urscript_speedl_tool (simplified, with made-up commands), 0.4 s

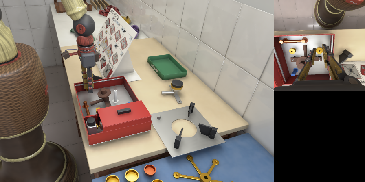R -181 564 802, 0 100 0, -37 0 93, 24. Base. Camera 632, 3 58 81, 100 -5 0

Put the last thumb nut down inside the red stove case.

speedl(in_tool([0.005, 0.000, 0.065, 0.00, 0.00, 0.01]), a=5)
rq_move(217)
set_base([0.000, 0.000, 0.000])
